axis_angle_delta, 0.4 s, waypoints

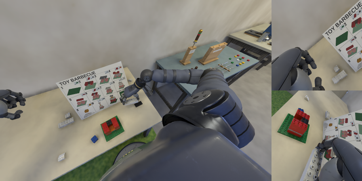R 388 -208 118, 0 0 -100, 35 94 0, 90, tips 14 -7 124, 24 97 125, 6 98 125, -10 43 56, -22 42 51. L 500 220 332, -1 0 -100, -97 23 1, 12, tips 18 -28 106, 17 -66 108, 6 -44 74, -10 -40 66, -22 -39 59. Base. Head -37 53. Camera 109 -44 663, 48 -36 -80, -60 -80 0

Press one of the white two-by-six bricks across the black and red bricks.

right position: -2.6 11.5 0.4; rotation: 0.01 -0.02 1.00 9.9; gripper: 7.5; thumb: 0.1 3.5 0.2; index: -0.1 -1.9 0.1; middle: -0.1 -1.7 -0.1; ring: 0.0 0.0 0.0; little: 0.0 0.0 0.0
left position: 0.0 0.0 0.0; gripper: 1.2; thumb: 0.0 0.0 0.0; index: 0.0 0.0 0.0; middle: 0.0 0.0 0.0; ring: 0.0 0.0 0.0; little: 0.0 0.0 0.0
base: 0.0 0.0 0.0
head: 0.1 -0.1
